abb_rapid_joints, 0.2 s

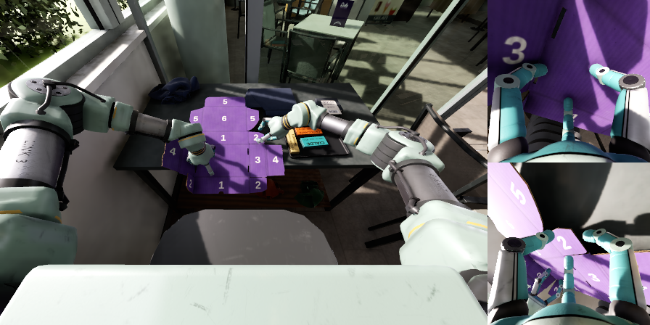R joints 69 32 -83 77 -110 52 2, 640 -89 856, 34 52 -79, -81 -27 -53, 51, tips 0 -34 147, 29 17 147, -29 17 147. L joints 93 30 -126 106 -133 65 40, 507 163 819, 25 1 -97, 84 -50 21, 74, tips 0 45 147, 40 -23 146, -38 -23 146. Torso joints 378. Base. Camera 93 -1 1403, 58 0 -81, 0 -100 0
T_ROB_R: MoveAbsJ [69.1,31.9,-83.2,77.0,-110.0,52.0,2.0], vmax, fine, tool0;
T_ROB_R: g_MoveTo 51.5;
T_ROB_R: Set_thumb [0.0,-33.7,146.5];
T_ROB_R: Set_index [29.1,16.9,146.6];
T_ROB_R: Set_middle [-29.3,17.1,146.8];
T_ROB_L: MoveAbsJ [93.1,30.4,-125.5,106.3,-132.7,64.6,39.7], vmax, fine, tool0;
T_ROB_L: g_MoveTo 74.2;
T_ROB_L: Set_thumb [0.0,44.7,146.6];
T_ROB_L: Set_index [39.6,-22.9,146.3];
T_ROB_L: Set_middle [-38.3,-23.4,146.0];
Set_torso [378.3];
Set_base [0.0,0.0,0.0];

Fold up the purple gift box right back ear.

T_ROB_R: MoveAbsJ [69.5,29.8,-83.7,76.6,-111.8,52.0,4.7], vmax, fine, tool0;
T_ROB_R: g_MoveTo 52.0;
T_ROB_R: Set_thumb [0.0,-33.5,147.1];
T_ROB_R: Set_index [29.4,17.0,146.7];
T_ROB_R: Set_middle [-30.0,16.7,146.3];
T_ROB_L: MoveAbsJ [91.6,30.1,-125.7,104.9,-133.8,63.4,40.1], vmax, fine, tool0;
T_ROB_L: g_MoveTo 74.3;
T_ROB_L: Set_thumb [0.0,47.2,147.2];
T_ROB_L: Set_index [38.5,-20.9,147.6];
T_ROB_L: Set_middle [-40.1,-19.1,147.8];
Set_base [0.1,0.0,0.0];
